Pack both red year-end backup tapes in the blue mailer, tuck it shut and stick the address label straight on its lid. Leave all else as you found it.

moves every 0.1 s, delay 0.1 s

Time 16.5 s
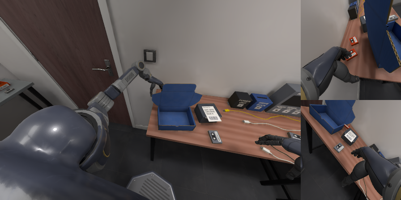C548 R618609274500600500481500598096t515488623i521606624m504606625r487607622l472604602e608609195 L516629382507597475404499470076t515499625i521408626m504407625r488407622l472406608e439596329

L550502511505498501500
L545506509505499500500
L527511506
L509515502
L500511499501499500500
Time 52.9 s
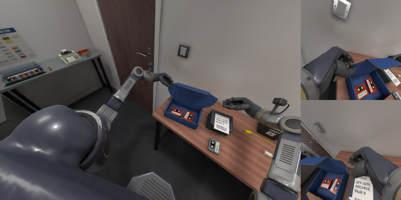C548 R605609340426552543551500586014t515532624i521561625m504561626r487562621l472564609e593620236 L534610383575550457449501414014t515468624i521438626m504439625r488438622l472436609e442610320

R497500501501501500500
hold
hold
hold
R500500499
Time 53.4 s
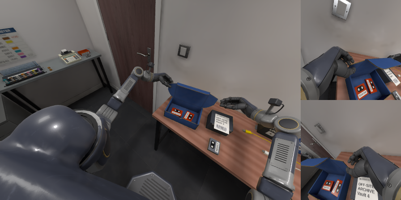C548 R603610342426550545551500586014t515532624i521561625m504561626r487562621l472564609e592620236 L534610383575550456449501414014t515468624i521438626m504439625r488438622l472436609e443610320

L499500499
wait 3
R497499505500498500500 L498499498499498500500
R493499510500496500500 L497498497499496500500
R488499511 L497499497
R485499510500499500500 L499499498500499500500
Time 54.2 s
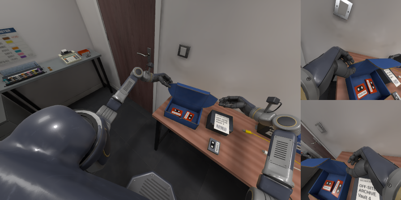C548 R602610345424550542549500587014t515532624i521561625m504561626r487562621l472564609e593619238 L534610383576550458452500412014t515468624i521438626m504439625r488438622l472436609e442611319

R486499508
R488499506
R493499502
hold
hold
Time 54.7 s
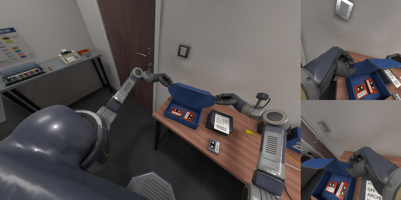C548 R595610349424550541548500588014t515532624i521561625m504561626r488562621l472564609e592619240 L534610383576550459453499412014t515468624i521438626m504439625r488438622l472436609e442611318

Rt500504500i500496500m500495500r500496500l500496500 Lt500495500i500505500m500504500r500505500l500504500
Rt500505500i500495500l500495500 Li500506500m500505500
Rt500505500i500495500m500494500r500495500l500495500 Lt500495500i500506500m500505500r500506500l500504500
Rt500505500i500495500m500494500r500495500l500495500 Lt500495500i500506500m500505500r500506500l500504500
Rt500505500i500495500m500494500r500495500l500495500 Lt500495500i500506500m500505500r500506500l500504500
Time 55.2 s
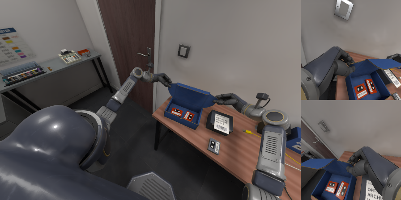C548 R595610349424550542548500588004t515537624i521556625m504556626r487557621l472558609e591619240 L534610383576550459453499412004t515463624i521444626m504444626r488444622l472441609e442611318

Rt500505500i500495500m500499499r500495500l500495500 Lt500497500m500505500l500504500
Rt500503498i500498499m500498498r500493500l500494500 Lt501495498i499503498m500501499r500502499l500507500
R499500499t501508497i500497498m500497498r500495500 Lt501489495i499505497r500502499
Rt502513494i499495497m500495498r500498499 Lt502485494i499506497m500501498r500502499
Rt501515495m500497499r501498499 Lt501487495m500502498
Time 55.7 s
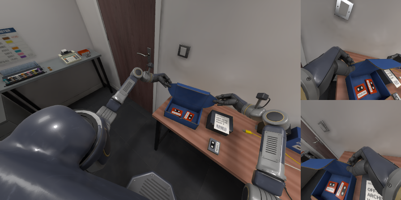C548 R595610349424550542548500588000t515538625i521553625m504553625r487551622l472550609e591619240 L534610383576550459453500412000t515461624i521447626m504446625r487448622l472449609e441611318

R499499499500501500500t501514495i499495498 L499499498500499500500i499507497m500503498
R498500497500505500500 L498499496500495500500m500503499
R496500494499510500500 L497499494500490500500
R494500491499514500500 L496500491500486501500l500501500
R494500491500517500500 L496500489500484500500
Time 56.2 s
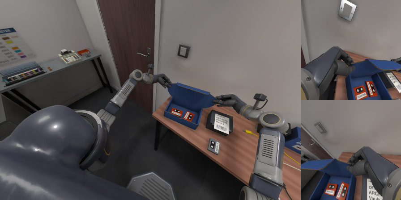C548 R595610348429550549557500582000t515539624i520553625m504553625r488552622l472550609e589621238 L533610382580550467462499407000t515461624i520447625m504446625r487447622l472450609e440614315

R493500492500518501500 L497500489500482500500
R492500492500518501500 L498500489500482500500r501504498
R491500492500518500500m501496498r501495497 L499500488500483500500e504515480
R490501493500518500500 L500500487499482500500e508515481
R490501493500518501500 L501500487499482500500
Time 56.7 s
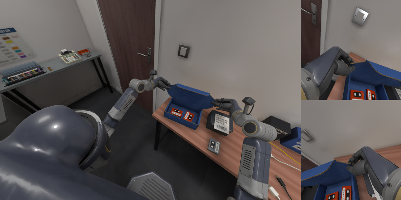C548 R592610345450551570581500558000t515539624i520553625m504553626r487553622l472550609e578629231 L532610377586550496495500400000t514461624i520448625m504446625r487446622l472451609e439623303

R489500494500518501500 L503500487500483500500
R488501495500518501500t501512496r500496498 L505500486500482500500
R486501496500517501500 L506501485499482499500
R483501496500517500500 L508502483499483499500
R480502497500516500500 L509502481499485500500
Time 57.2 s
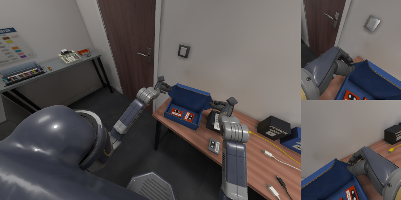C548 R587610342476550583596500527000t515540624i520554625m505553625r487552621l472550609e568633230 L532610372583550526530500405000t514460624i520447625m504446625r487447622l472451609e449631292

R479503497500512500500 L509503480500488500500
R480504495499508500500i500493498r501499500 L507505480500492500500
R482507492499504501500 L504507480
R484510490500501501500 L501509481499499500500
R486512489 L498512483
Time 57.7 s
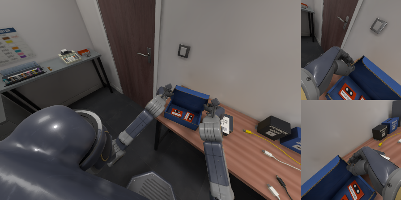C548 R579612339493549587600500508000t516540624i521556626m505554626r488550621l472550609e563634230 L533612364577549540546500411000t515460624i520445626m504446625r488450621l472451609e455634284

R487514489 L497514484
R489515490 L497515485
R490517490 L498517487
R490518491 L498518488
R491519492 L498519489499502502500
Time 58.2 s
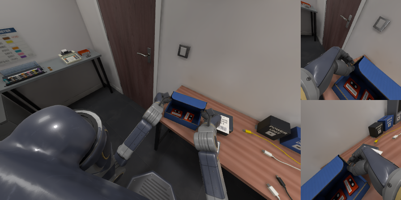C548 R576618333493548587600500508001t514540624i521557626m505555626r488550621l472550609e559636221 L530618357577548541547500412001t514461624i521445626m504446626r488451620l472451609e458636266

R492518493 L498519491
R493516494 L497518493
R495513497 L498514496e507498484
L499508498t499487496r500499500e504499494
hold
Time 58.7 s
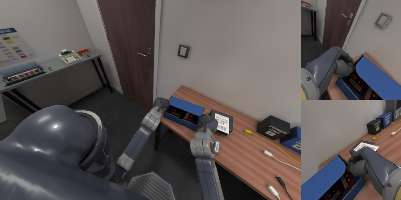C548 R574624330493548587600500508002t515539624i521557626m505555626r488550621l472550609e555636214 L529624354577549541547501412002t516462624i521444626m504447625r488451620l472451609e462635252

hold
Rt501510497i499493498m500496499 Lt498488496i500509497m500501499r500499501
Rt500503499i500498499m500499499 Lt498490497i500508498r500499501
Rt500499500i500501500m500501500r500501500l500501500 Lt497492498i500507498m501500500
Rt500498500i500502500m500502500r500503500l500503500 Lt497494498i499506498
R498503500498499500500t500497500i500503500m500504500r500504500l500504500
Rt500496500i500504500m500505500r500505500l500505500 Lt498494498i499505499
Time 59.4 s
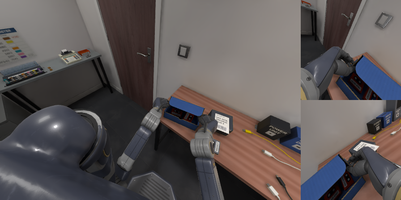C548 R574624330492549587600500509006t515536625i522560627m505556626r488551621l472552609e555636214 L529624354577549541547500412003t515464625i522444626m505447625r488449621l472451609e462635252

Rt500495500i500506499m500507500r500509500l500509500 Lm499500500
Ri499504499m500505500r500509501l500511500 Li500504499
Ri499501499r499507501l501507500 Lt499494499
Ri500499500l500505500
Ri500498500l500502500
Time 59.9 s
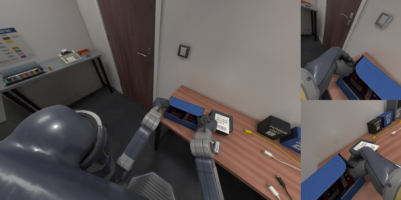C548 R573625330492550586600500509017t515531625i521564625m505563626r488562621l473564609e555636214 L529624354577549541547500412004t515465625i522445626m504447625r488449621l472451609e462635252

R498499494m500499500 Lt499494498
R496498488
R496496482499498498500
R498493479497495496500
R504490480494492494500
